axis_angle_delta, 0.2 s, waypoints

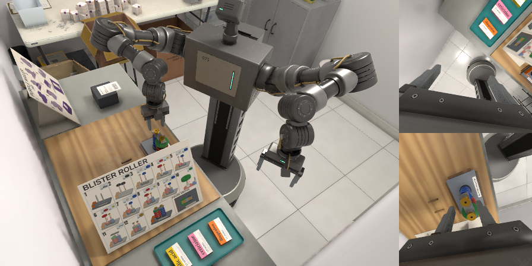R 424 -132 179, 0 0 -100, -84 55 0, 49. L 479 415 315, 0 0 -100, 0 -100 0, 110. Base. Camera 1083 397 1090, -60 -28 -75, -50 86 8

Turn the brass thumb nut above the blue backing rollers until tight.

right position: 0.0 0.0 3.9; rotation: -0.41 0.00 -0.91 0.4; gripper: 8.2
left position: 0.0 0.0 0.0
base: 0.0 0.0 0.0
